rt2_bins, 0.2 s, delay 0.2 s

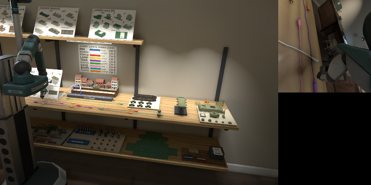R -30 307 54, -24 -18 -95, 61 -79 0, 12, tips 18 28 107, 18 66 107, 6 43 74. Base. Camera 1107 -1372 822, -12 93 -35, 99 15 4

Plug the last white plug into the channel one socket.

0 128 128 127 128 128 128 223 128 128 128 128 128 128 128 128 128 128 128 128
